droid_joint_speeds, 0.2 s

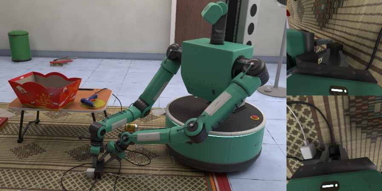R joints 27 16 -18 71 17 -89 -126, 639 -312 32, 7 -8 -99, -69 -72 1, 33. L joints 48 -13 -87 49 23 -34 129, 607 -275 46, 49 -49 -72, -51 51 -69, 28. Torso joints 12. Camera 1390 915 968, -63 -70 -35, -75 67 1

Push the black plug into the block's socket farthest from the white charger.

[-0.05, 0.00, -0.02, 0.09, -0.01, -0.02, 0.03, 0.79, 0.00, 0.00, 0.00, 0.00, 0.00, 0.00, 0.00, 0.77, 0.000]
